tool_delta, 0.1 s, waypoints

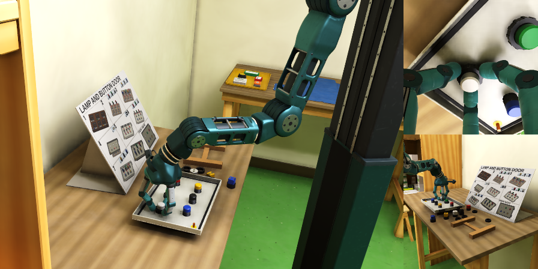R -53 652 925, 0 100 0, 100 0 5, 26, tips 0 -22 152, 18 10 152, -18 11 152. Base. Camera 696, 4 42 91, 100 -9 0

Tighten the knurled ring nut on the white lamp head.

R500500502500500503485t500530483i465480473m534480474 B500500500
